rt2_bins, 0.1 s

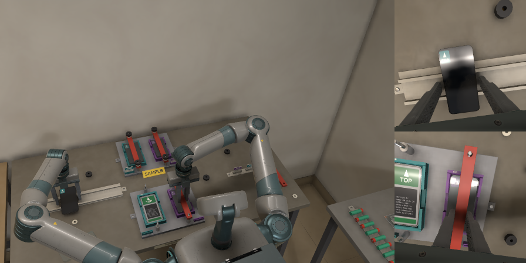R 441 -26 65, 0 0 -100, -9 -100 0, 24. L 658 432 23, 0 0 -100, -8 -100 0, 84. Base. Camera -544 415 1379, 68 -34 -65, -41 -91 5

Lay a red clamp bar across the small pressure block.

0 128 128 126 128 128 128 252 128 128 128 128 128 128 89 128 128 128
